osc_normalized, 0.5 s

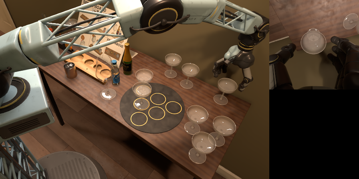R 956 -156 151, 0 1 -100, -7 100 1, 110, tips 0 -67 176, 30 56 178, 0 66 178, -30 56 178. Base. Camera 223 -586 832, 32 61 -72, 89 -46 0

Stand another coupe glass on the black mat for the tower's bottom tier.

[-0.002, -0.025, -0.120, 0.000, 0.000, 0.000, -0.45, 0.000, 0.000, 0.000, 0.000, 0.000, 0.000, 0.000, 0.000, 0.000, 0.000, 0.000, 0.000, 0.000, 0.000, 0.000]
